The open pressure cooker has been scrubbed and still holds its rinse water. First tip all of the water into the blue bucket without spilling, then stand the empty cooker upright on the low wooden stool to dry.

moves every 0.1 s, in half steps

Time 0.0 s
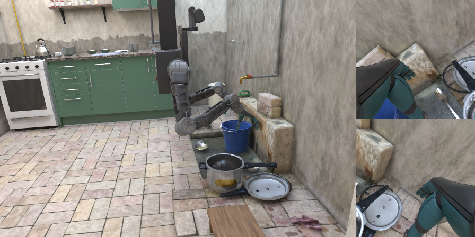C519 R602657640500600499600500508096t515488623i521606624m504606625r487607622e503631590 L598659734501600500400501492096t515512623i521394624m504394625r487393622e495640768

hold
Rm500498500
Ri498500500m500481499r500489501
Ri496500500m500456485r500458494
Ri495500500m502444462r502436467
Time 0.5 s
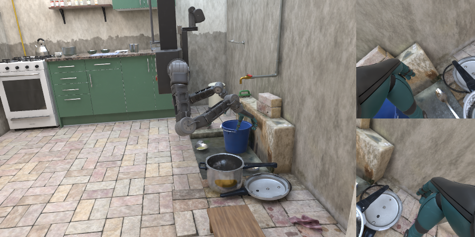C519 R602657640500600499600500508086t515488623i518605624m504573618r487578620e503631590 L598659734501600500400501492096t515512623i521394624m504394625r487393622e495640768

Rm502458456r503448447
Ri498500500m502482468r502477457
Rr501496478
Rm500499494r500499493
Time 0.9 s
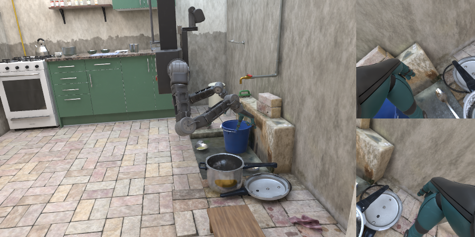C519 R602657640500600499600500508072t515488623i516605624m506544578r490540571e503631590 L598659734501600500400501492096t515512623i521394624m504394625r487393622e495640768

Rt500501500i500499500m500500496r500500495 Lt500499500i500501500m500501500r500501500
R490504504t500512501i500489501r500501496 L487504507t500489501i500512501m500512500r500512500
R473512512t500514501i500488501m500500498 L469512516i500513501
R449524524500498500500t500515501i500485501 L441524531499498501500t500485501i500513501m500512500r500512500
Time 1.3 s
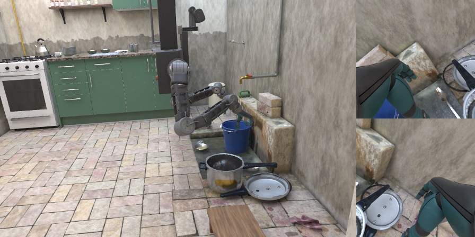C519 R599658641500600499600500508054t515500624i516594625m506544575r490540566e501631590 L595660736501600500400501492081t515502624i521406625m504405625r488404622e492639770

R428532535t500513500i500486500 L418534545500498503500t500487500i500512500m500512500r500512500
R416538539501498501500t500513500i500487500 L404540553500498503500t500498500i500501500m500501500r500507500
R414538540t500513500i500488500 L401540553500498503500t500486500i500508500m500504500r500507500
R416538539500498500500t500501500i500499500 L403540552498498504500t500496500i500503500m500505500r500504500
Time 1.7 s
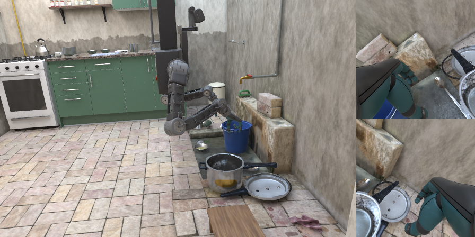C519 R583666649500600500600500509031t515515624i516578625m506544574r490540566e489631591 L576668746499600499400499491062t515490625i521415626m504411625r488414622e472635778

R418538539500498500500t501512499i501487499m500500498r500500499 L405540552t501484499i500509499
R417538541500496500500t500502500i500495500m501500500r500500501 L404540553500496503500t502469493i500518497m500512498
R417538541t500503500i499496500r500500501 L401540553500496503500t500503500i500499500m500501500
R416538539501498501500t500506499i500494499m500500501r501500500 L401540553500496503500m500499500
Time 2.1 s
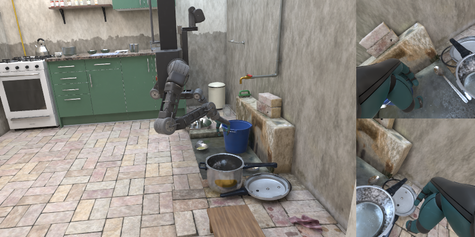C519 R566673657500600500599500511025t515519624i515572625m507544574r490540567e475629593 L556676757497600498401497489038t516475623i521424625m504419625r488416622e450624785

R416538539501498501500t501523495i502478494m500500497r500500497 L403540552498498504500
R417538541t500507499i500494499m499500500r500500499e446480510 L404540553498498504500
R417538541500496500500t500494501i499509501m500500501 L404538553500498503500
R418538539t499487503r500500502 L404540553500496503500
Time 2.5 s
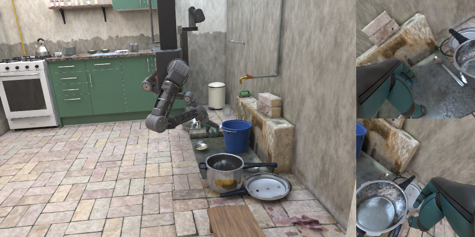C519 R549681665500600500599500514015t516525623i516568624m506544574r490540565e464625595 L537684767495600498401495487057t515489624i521417625m504417625r488416622e434607789

R417538538i499509502r500500501 L403540552500496503500
R427534534500498503500 L416534545e455440490
R446524527 L437526535500498503500e456472445
R463518519500498500500 L457520524499498501500e455506383
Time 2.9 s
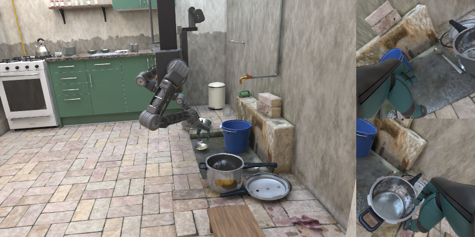C519 R535687672499600500599501515023t515520625i515573626m506544574r490540566e455621599 L521690776493600497401493485057t515489624i521417625m504417625r488416622e423596786

R469516513 L463518516499498501500e462518359
R462520512500498500500 L456520517499498501500e476516371
R444524526 L436526534500498503500e486508378
R426532538501496501500 L415532550500498503500e494504387
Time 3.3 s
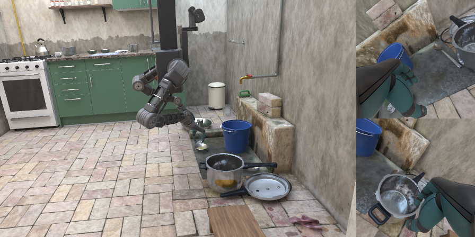C519 R526692676499600500599501516023t515520625i515573626m506544574r490540566e451619601 L511695781492600496402492483057t515489624i521417625m504417625r488416622e418598760

R417536543 L404538553500498503500e499500412
R414538540501496501500 L403540552498496504500e503500445
R416538539 L404540550500496506500e502500470
R418538539500496500500 L405538554500496506500e500500489
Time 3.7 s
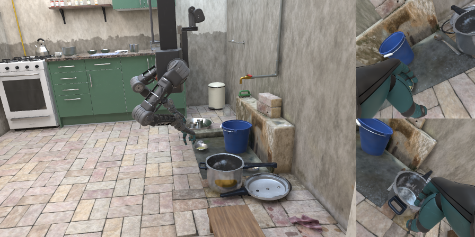C519 R509699684498600501598502518023t515520625i515573626m506544574r490540566e444615605 L491703792490599495402489481057t515489624i521417625m504417625r488416622e418598747

R418538542500496500500 L405538554498496504500e498498504
R418538542501494501500 L403538554498496504500e497498517
R417538541501494501500 L403540552500496506500e498500524
R416538539501494501500 L403540552498496507500e501506527
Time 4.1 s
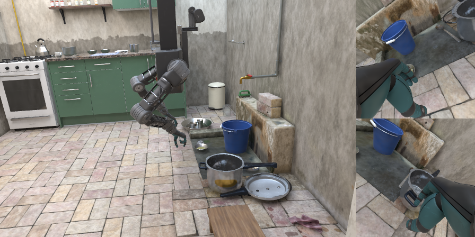C519 R492707692498600501597502522023t515520625i515573626m506544574r490540566e441614611 L471711803487599493403486478057t515489624i521417625m504417625r488416622e417598750

R416538539501494501500e508512520 L405538552498494507500
R417538541501494501500e524526513 L405538554498494507500
R418538539501492501500e535536511 L407538553497492508500
R423536538501492501500e525530520 L410538550497490508500
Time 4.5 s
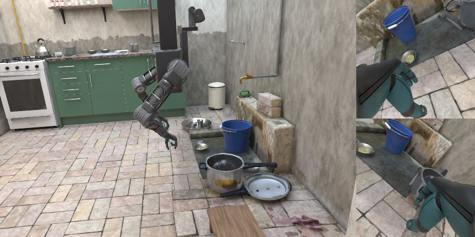C519 R475715700497600502596502527023t515520625i515573626m506544574r490540566e444619614 L452719813482598490405480474057t515489624i521417625m504417625r488416622e419601755

R439528528501490504500 L428530541497490511500
R456518520501490504500 L450520529497490511500
R479510509 L477510514497494508500
R494504503
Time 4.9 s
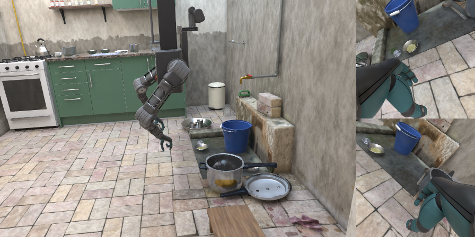C519 R468718704496600502595503532023t515520625i515573626m506544574r490540566e446621618 L443722818477597487408474469057t515489624i521417625m504417625r488416622e421604760

hold
L500500500
hold
B500500498
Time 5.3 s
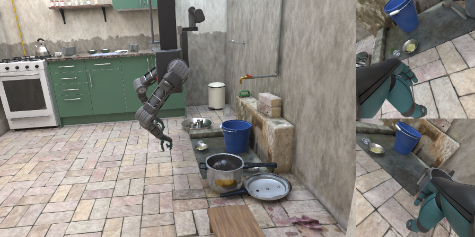C519 R468718704495600502595504532023t515520625i515573626m506544574r490540566e446621618 L443722818477596487408474469057t515489624i521417625m504417625r488416622e421604761

B500500493
B501500486
B501500477
B502500469
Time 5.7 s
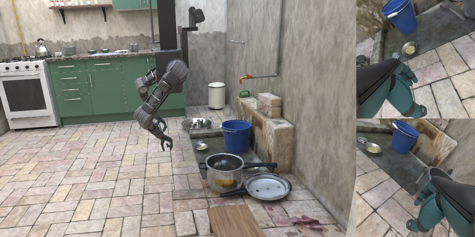C519 R469718705496600502596504527023t515520625i515573626m506544574r490540566e444621619 L449723820477596488407474474057t515489624i521417625m504417625r488416622e424604763

B502500461
B503500453
B503500446
B503500440
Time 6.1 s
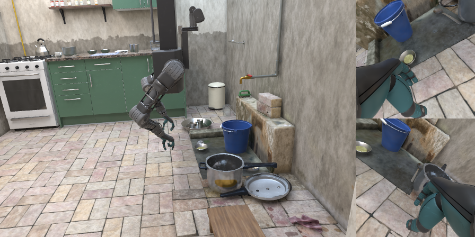C519 R472718707496600503599504514023t515520625i515573626m506544574r490540566e436621625 L468722823475596492404474486057t515489624i521417625m504417625r488416622e434604770

B503501434
B504501429
B504501424
B505501420
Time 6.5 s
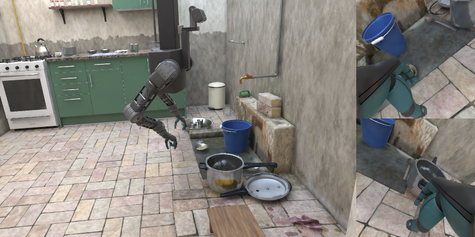C519 R477718710497600504600504494023t515520625i515573626m506544574r490540566e425621636 L497722824474596497404474506057t515489624i521417625m504417625r488416622e452604778

B505502416
B505502413
B505503411
B505503410
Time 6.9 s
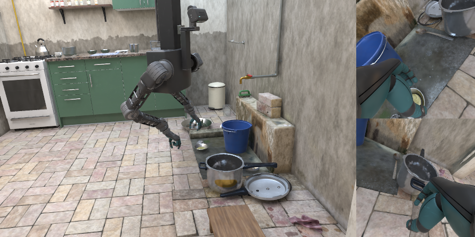C519 R484718711497600504595504470023t515520625i515573626m506544574r490540566e416621652 L532723818474596503408474529057t515489624i521417625m504417625r488416622e477604784

B505503410
B504503411
B504504412
B504504413
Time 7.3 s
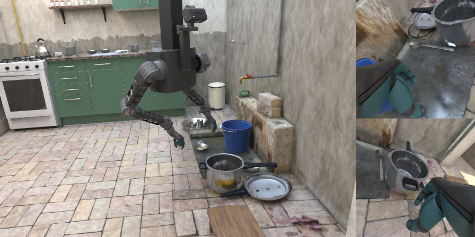C519 R492718712499600505585504447023t515520625i515573626m506544574r490540566e411621672 L564723803475596510418474551057t515489624i521417625m504417625r488416622e502604785

B504504416
B503504419
B502504424
B502503428
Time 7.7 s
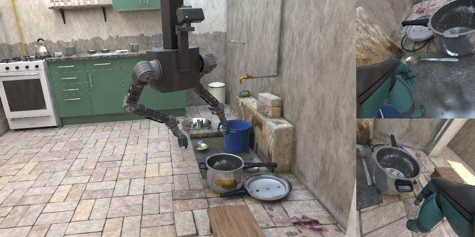C519 R498718712500600505571504429023t515520625i515573626m506544574r490540566e411621691 L590722785478596515432474568057t515489624i521417625m504417625r488416622e526604780

B502503434
B501503439
B501503446
B501502453
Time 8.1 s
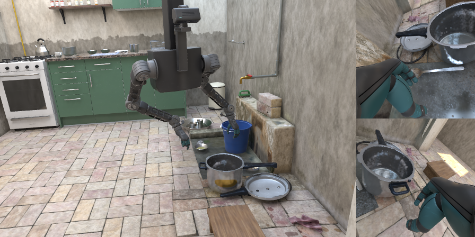C519 R503718711501600505558504419023t515520625i515573626m506544574r490540566e413621705 L605722768481596518444474579057t515489624i521417625m504417625r488416622e542604773

B501502460
B500501468
B500501476
B500501484
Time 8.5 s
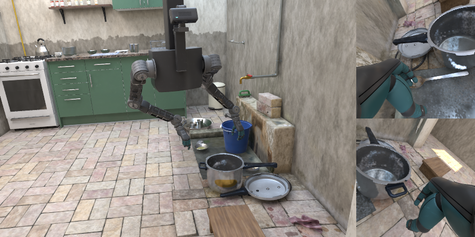C519 R505718710501600505551504414023t515520625i515573626m506544574r490540566e415621713 L611722758483596520451474583057t515489624i521417625m504417625r488416622e550604768

hold
B501501493
B501504484
B501508469
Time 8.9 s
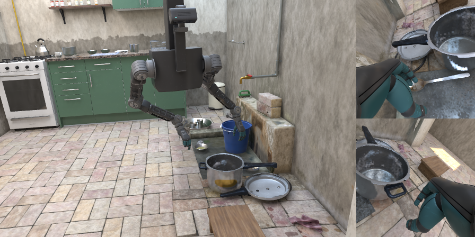C519 R506718709501600505548504412023t515520625i515573626m506544574r490540566e417621715 L614723754483596520454474585057t515489624i521417625m504417625r488416622e553604766

B502511455
B503514442
B502517432
B501519425
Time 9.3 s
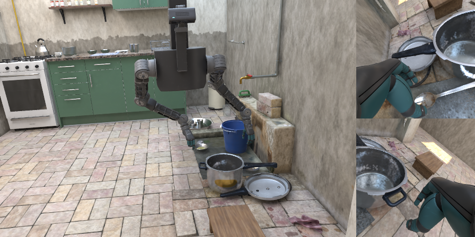C519 R515718708502600505533504406023t515520625i515573626m506544574r490540566e427621727 L629722733487597523469474591057t515489624i521417625m504417625r488416622e569604757

B501520421
B500520420
B499520421
B498519425
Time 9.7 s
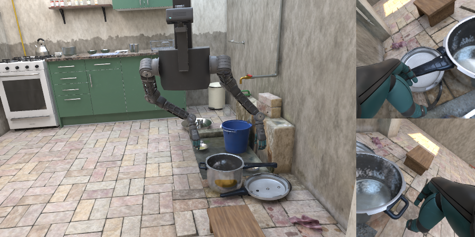C519 R527718705503600504511504401023t515520625i515573626m506544574r490540566e444621743 L644722705492596525490474596057t515489624i521417625m504417625r488416622e590604741

B497517432
B496514442
B497511454
B498507467
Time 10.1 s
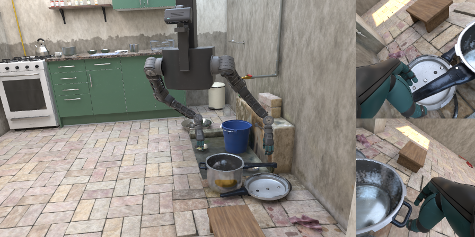C519 R535718703504600504495504400023t515520625i515573626m506544574r490540566e460621754 L650722685496596526505474596057t515489624i521417625m504417625r488416622e603604727

B499504482
hold
hold
hold
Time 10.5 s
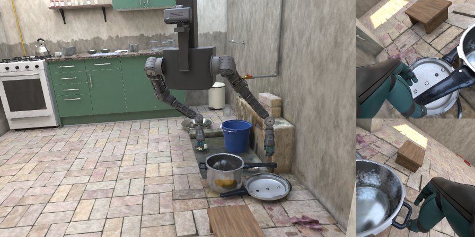C519 R535718702504600503493504400023t515520625i515573626m506544574r490540566e463621756 L650723682497596526506474596057t515489624i521417625m504417625r488416622e605604724

hold
hold
hold
hold
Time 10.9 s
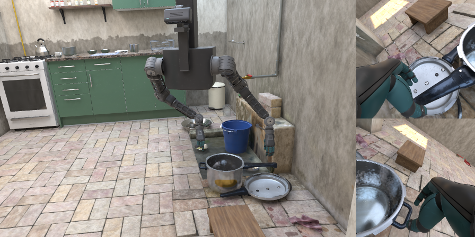C519 R535718702504600503493504400023t515520625i515573626m506544574r490540566e463621756 L650722682497596526506474596057t515489624i521417625m504417625r488416622e605604724

hold
hold
R500510500e500510500 L500510500e500510500
R500526500e500526500 L500526500e500526500
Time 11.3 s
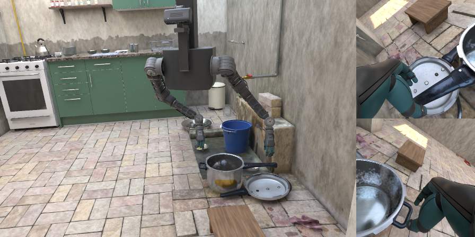C519 R535720703504600503493504400023t515520625i515573626m506544574r490540566e463621756 L650724682497596526506474596057t515489624i521417625m504417625r488416622e605604724

R500544500e501542499 L500544500e500542497
R500550500e502548496 L500550500e500550497
R500550500e502548496 L500550500e500550497
R500542500e499544501 L500542500e499542501
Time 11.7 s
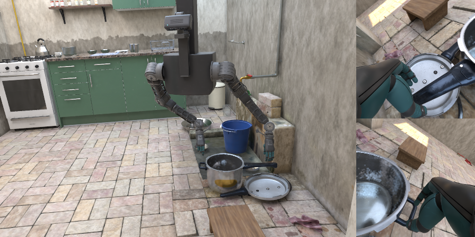C519 R535730702504600503493504400023t515520625i515573626m506544574r490540566e463630755 L650734682497596526506474596057t515489624i521417625m504417625r488416622e605614724

R500526500e498532507 L500526500e500528506
hold
hold
hold
